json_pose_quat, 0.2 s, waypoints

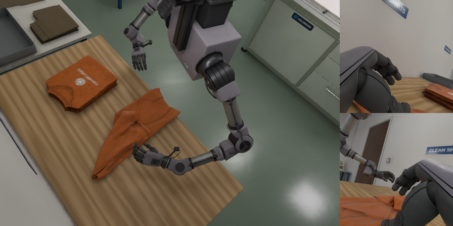R 111 -273 121, 1 80 -60, 47 53 71, 55, tips 15 11 124, 24 81 126, 5 82 125, -14 82 122, -36 83 110. L 345 206 140, 18 -91 -38, -88 3 -47, 42, tips 15 -18 125, 23 -75 126, 5 -75 125, -13 -76 122, -34 -76 109. Base. Camera 648 695 1362, -36 -42 -84, -88 44 16
{"right": {"position": [0.111, -0.273, 0.121], "rotation": [0.102, -0.219, -0.868, -0.434], "gripper": 0.055, "thumb": [0.015, 0.011, 0.124], "index": [0.024, 0.081, 0.126], "middle": [0.005, 0.082, 0.125], "ring": [-0.014, 0.082, 0.122], "little": [-0.036, 0.083, 0.110]}, "left": {"position": [0.345, 0.206, 0.140], "rotation": [0.228, 0.480, -0.679, 0.507], "gripper": 0.042, "thumb": [0.015, -0.018, 0.125], "index": [0.023, -0.075, 0.126], "middle": [0.005, -0.075, 0.125], "ring": [-0.013, -0.076, 0.122], "little": [-0.034, -0.076, 0.109]}, "base": [0.000, 0.000, 0.000]}

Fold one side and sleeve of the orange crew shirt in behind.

{"right": {"thumb": [0.015, 0.011, 0.125], "index": [0.023, 0.081, 0.126]}, "left": {"position": [0.323, 0.198, 0.132], "rotation": [0.180, 0.443, -0.720, 0.503], "thumb": [0.015, -0.017, 0.125], "index": [0.023, -0.076, 0.126], "ring": [-0.014, -0.075, 0.122]}}
